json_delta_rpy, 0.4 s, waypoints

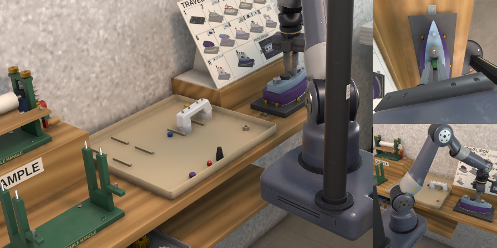R 427 -303 104, -1 0 -100, -95 -32 1, 14. Base. Camera -758 1189 850, 68 -59 -44, -68 -73 -8

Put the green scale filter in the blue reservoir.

{"arm": {"position": {"x": 0.3, "y": 0.1, "z": -1.9}, "grip": 0.25}, "base": {"forward": -0.1, "left": 0.0, "turn_left": 0.0}}
